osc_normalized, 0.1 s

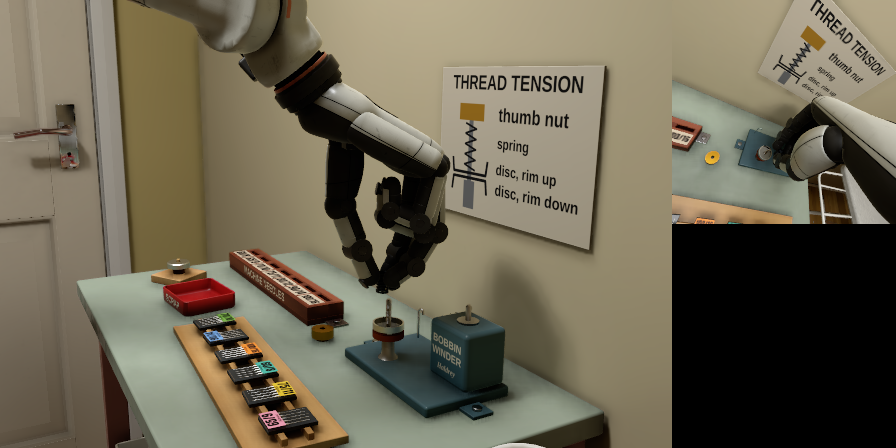R 693 -250 117, 0 0 -100, 100 -8 0, 2, tips 21 52 176, 33 77 178, 9 73 177, -14 58 83, -30 58 75. Camera 435 -875 315, 31 93 -22, 95 -31 0

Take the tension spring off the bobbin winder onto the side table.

[-0.083, -0.091, -0.057, -0.001, -0.001, -0.007, 1.00, 0.000, 0.000, 0.000, 0.000, 0.000, 0.000, 0.000, 0.000, 0.000, 0.000, 0.000, 0.000, 0.000, 0.000, 0.000]
